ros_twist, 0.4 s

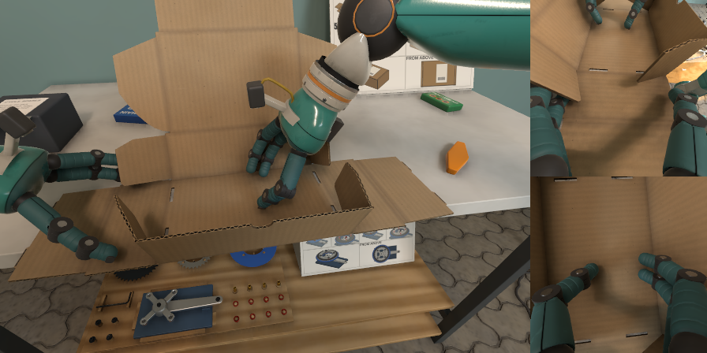R 478 -48 803, 7 47 -88, 100 0 8, 51, tips 0 -35 145, 12 33 146, -12 33 147. L 454 143 806, 2 -84 -54, -100 -3 1, 126, tips 0 74 145, 12 -81 142, -12 -72 146. Base. Head -8 39. Camera 192 -12 1045, 77 -11 -63, -14 -99 0

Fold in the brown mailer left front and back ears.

right_twist: {linear: {x: 0.000, y: 0.000, z: 0.000}, angular: {x: 0.00, y: 0.00, z: 0.00}}
right_gripper: {position: 0.057}
right_thumb: {thumb_x: 0.000, thumb_y: 0.000, thumb_z: 0.000}
right_index: {index_x: 0.000, index_y: 0.000, index_z: 0.000}
right_middle: {middle_x: 0.000, middle_y: 0.000, middle_z: 0.002}
left_twist: {linear: {x: -0.001, y: -0.012, z: 0.004}, angular: {x: 0.00, y: 0.00, z: 0.00}}
left_gripper: {position: 0.120}
left_thumb: {thumb_x: 0.000, thumb_y: -0.015, thumb_z: 0.000}
left_index: {index_x: 0.000, index_y: 0.000, index_z: 0.000}
left_middle: {middle_x: 0.000, middle_y: 0.030, middle_z: 0.001}
cmd_vel: {linear: {x: 0.000, y: 0.000}, angular: {z: 0.000}}
head: {pan: 0.00, tilt: 0.00}
